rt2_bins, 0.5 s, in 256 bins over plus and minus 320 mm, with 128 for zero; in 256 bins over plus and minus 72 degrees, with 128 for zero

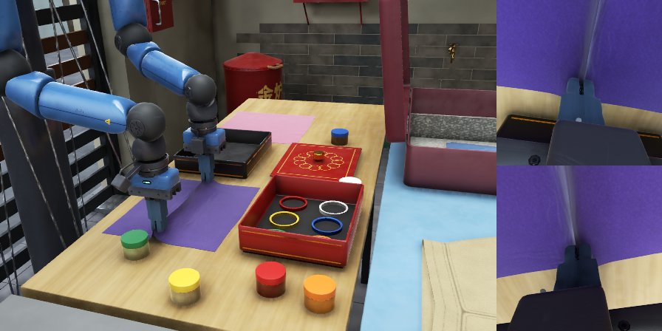R 368 -209 29, 0 0 -100, 100 -1 0, 2. L 371 42 29, 0 0 -100, -100 1 0, 2. Base. Camera 838 -968 526, -31 87 -39, 95 32 -4

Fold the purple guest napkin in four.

0 111 128 162 128 124 128 253 111 128 162 128 124 128 255 128 128 128
